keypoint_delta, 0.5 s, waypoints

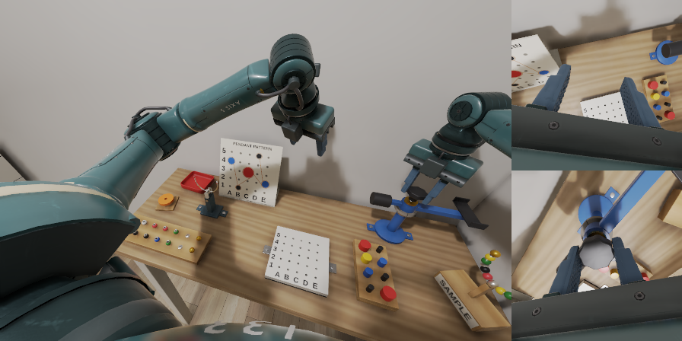R 393 349 343, -1 100 0, 57 0 -82, 38. L 120 245 399, 32 87 37, 75 1 -66, 62. Base. Head 33 39. Camera 513, 0 63 78, 100 0 0

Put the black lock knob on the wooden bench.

R501494500497500483507500517 L501500500 B500500500 E499500
